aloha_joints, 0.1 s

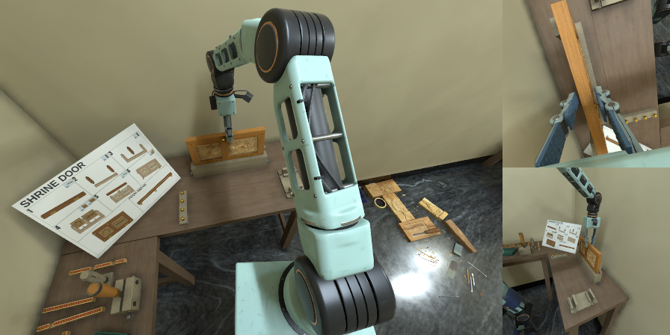R joints -11 48 15 75 -13 59 -73, 596 204 226, 0 0 -100, -98 -18 0, 36. Torso joints 426. Base. Camera -6 133 794, 60 -2 -80, -3 -100 0
[-0.188, 0.833, 0.261, 1.307, -0.220, 1.030, -1.274, 0.26, 0.426, 0.000, 0.000, 0.000]

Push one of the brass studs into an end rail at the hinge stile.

[-0.187, 0.785, 0.280, 1.328, -0.214, 1.071, -1.295, 0.19, 0.426, 0.000, 0.000, 0.000]
